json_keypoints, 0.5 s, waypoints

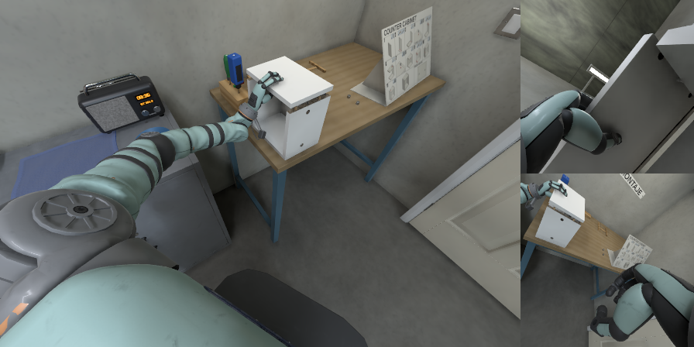R 441 -221 382, 0 0 -100, 91 42 0, 9, tips 14 24 90, 15 55 91, 5 37 62. L 646 287 229, 89 -43 13, 15 0 -99, 10, tips 12 -28 104, 18 -50 105, 3 -50 105. Base. Head 29 50. Camera 89 38 562, 52 31 -80, 48 -88 -3
{"right": {"points": [441.5, -221.1, 502.5, 428.1, -227.4, 382.5, 454.7, -214.9, 382.5], "thumb": [14.5, 23.8, 90.1], "index": [14.7, 54.7, 91.5], "middle": [5.5, 36.9, 62.4]}, "left": {"points": [539.0, 338.6, 213.4, 648.4, 287.2, 214.6, 644.0, 287.2, 244.1], "thumb": [12.1, -27.7, 104.1], "index": [18.4, -50.2, 105.0], "middle": [2.8, -50.1, 104.6]}, "base": [0.0, 0.0, 0.000], "head": [0.504, 0.872]}

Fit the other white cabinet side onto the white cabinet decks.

{"right": {"points": [440.9, -221.9, 502.3, 428.4, -228.1, 382.2, 454.8, -215.5, 382.4], "thumb": [14.1, 24.0, 89.9], "middle": [5.4, 36.9, 62.5]}, "left": {"points": [539.8, 338.4, 200.7, 648.5, 287.0, 206.8, 645.5, 286.8, 226.5], "thumb": [16.3, -58.8, 89.0], "index": [16.4, -29.2, 94.1], "middle": [3.8, -39.4, 99.3]}, "base": [0.3, -0.3, -0.001], "head": [0.506, 0.870]}
